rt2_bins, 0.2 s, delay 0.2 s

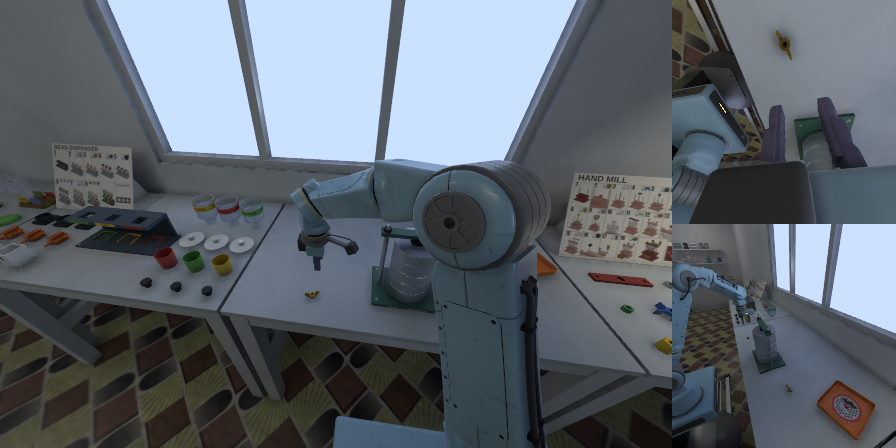R 439 295 149, -1 0 -100, 100 3 -1, 31. Camera 26 195 601, 79 10 -60, 12 -99 0

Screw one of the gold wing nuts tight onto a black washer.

0 126 134 99 128 128 132 145
